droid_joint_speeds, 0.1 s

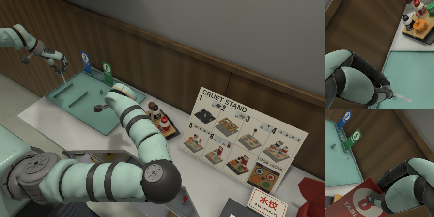R joints 93 92 -73 135 91 -52 55, 439 -176 1093, 15 11 -98, 80 56 19, 0, tips 15 38 103, 18 49 106, 5 46 105. L joints 78 80 -49 128 107 -80 58, 439 171 1091, 0 0 -100, -82 57 0, 0, tips 13 -33 105, 17 -47 106, 3 -45 105. Torso joints 249. Base. Camera -19 -642 1765, 57 37 -74, 55 -83 0

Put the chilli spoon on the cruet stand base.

[0.01, -0.06, 0.00, -0.02, -0.01, -0.04, 0.04, 1.00, 0.000, 0.000, 0.000, 0.000, 0.000, 0.000, 0.000, 0.000, 0.000, -0.04, 0.02, 0.01, -0.02, 0.00, 0.03, -0.06, 1.00, 0.000, 0.000, 0.000, 0.000, 0.000, 0.000, 0.000, 0.000, 0.000, 0.000, -0.024, -0.264, 0.00]
